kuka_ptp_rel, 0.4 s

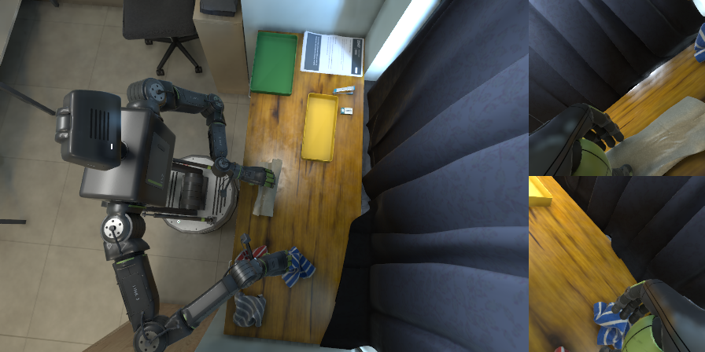R joints 92 67 -96 109 -110 54 -146, 510 -286 900, -1 0 -100, 97 25 -1, 46, tips 15 16 124, 21 77 125, 4 77 125, -13 78 122, -28 79 109. L joints 29 21 -70 114 -29 -76 70, 461 -1 784, 52 -6 -85, -85 11 -52, 31, tips 15 -24 124, 21 -70 126, 4 -70 125, -13 -71 122, -28 -72 109. Torso joints 355. Base. Camera 467 -190 1922, -2 20 -98, 100 8 0

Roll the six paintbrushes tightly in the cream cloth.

R: GRIP(45.9)
L: PTP_REL {A1 -0.42, A2 0.03, A3 -0.17, A4 -0.59, A5 -0.59, A6 0.59, A7 0.52}
L: GRIP(31.2)
